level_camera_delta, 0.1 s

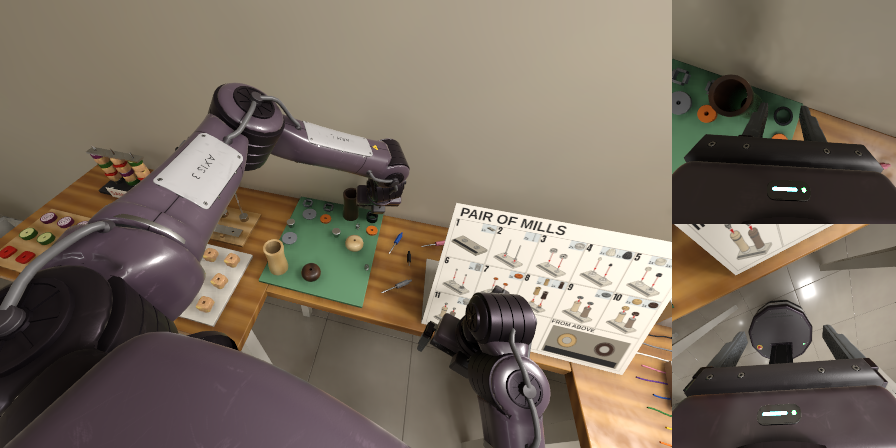R 221 587 154, 0 100 0, 84 0 -55, 110. L 109 596 592, 1 83 56, 100 0 -2, 45. Base. Head 33 49. Camera 677, 0 76 65, 100 0 0

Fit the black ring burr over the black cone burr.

R500500500 L500505499 B500500500
